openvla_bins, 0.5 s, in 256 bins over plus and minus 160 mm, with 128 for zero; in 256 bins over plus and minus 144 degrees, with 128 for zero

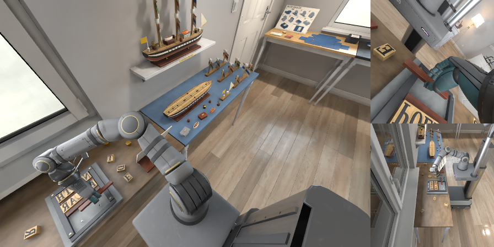R -364 291 574, 0 65 76, 75 50 -43, 11, tips 12 28 104, 18 51 105, 4 52 104. Base. Head -48 50. Camera 696, 0 -65 -76

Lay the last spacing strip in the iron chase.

121 152 107 128 128 128 0 128 128 128 128 128 128 128 128 128 128 128 128 128 128
